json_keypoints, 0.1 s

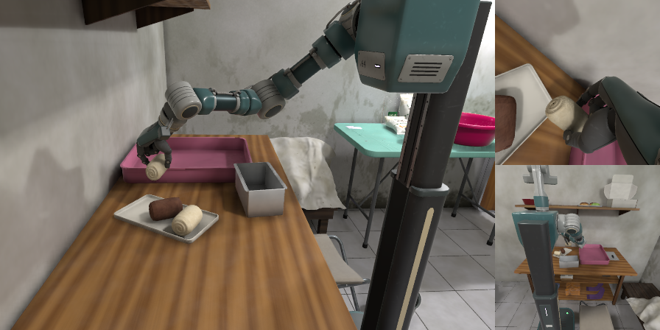R 629 -106 134, -10 -31 -95, 97 -25 -2, 24, tips 16 20 124, 16 74 125, 6 45 63, -10 41 57, -22 41 51. Base. Camera 474 762 476, -11 -92 -37, -99 10 3
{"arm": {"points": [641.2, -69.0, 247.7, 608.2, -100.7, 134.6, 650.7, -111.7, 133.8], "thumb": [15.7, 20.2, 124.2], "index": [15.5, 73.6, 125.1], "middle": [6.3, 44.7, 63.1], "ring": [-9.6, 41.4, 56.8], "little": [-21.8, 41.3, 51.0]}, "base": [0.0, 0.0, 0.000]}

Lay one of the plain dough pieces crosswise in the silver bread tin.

{"arm": {"points": [612.1, -71.2, 254.5, 589.6, -110.3, 142.3, 618.5, -112.8, 141.2], "thumb": [16.2, 28.1, 122.3], "index": [16.3, 64.7, 123.6], "middle": [6.3, 44.7, 62.9], "ring": [-10.6, 42.3, 55.9], "little": [-21.5, 41.4, 50.7]}, "base": [-0.1, 0.1, 0.000]}
